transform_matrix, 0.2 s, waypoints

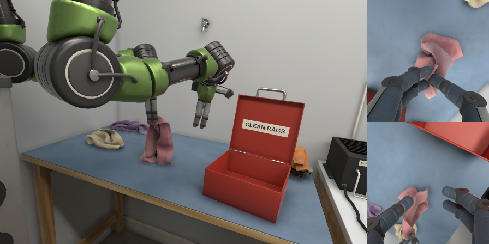R 437 -244 221, 25 21 -94, -89 -34 -31, 44, tips 0 -31 146, 12 30 147, -12 30 147. L 449 -55 195, 20 0 -98, 87 47 18, 0, tips 0 12 145, 12 -2 147, -12 -4 147. Base. Camera -257 -481 397, 89 38 -25, 41 -91 7
right matrix: 0.383 -0.889 0.251 0.437 -0.918 -0.336 0.210 -0.244 -0.102 -0.311 -0.945 0.221; gripper: 0.044; thumb: 0.000 -0.031 0.146; index: 0.012 0.030 0.147; middle: -0.012 0.030 0.147
left matrix: -0.458 0.866 0.201 0.449 0.884 0.467 0.004 -0.055 -0.091 0.180 -0.979 0.195; gripper: 0.000; thumb: 0.000 0.012 0.145; index: 0.012 -0.002 0.147; middle: -0.012 -0.004 0.147
base: 0.000 0.000 0.000

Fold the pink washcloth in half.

right thumb: 0.000 -0.030 0.146; index: 0.012 0.029 0.146; middle: -0.012 0.029 0.147
left matrix: -0.512 0.846 0.148 0.416 0.856 0.517 0.004 -0.060 -0.073 0.128 -0.989 0.154; thumb: 0.000 -0.014 0.131; index: 0.012 0.018 0.136; middle: -0.012 0.016 0.136
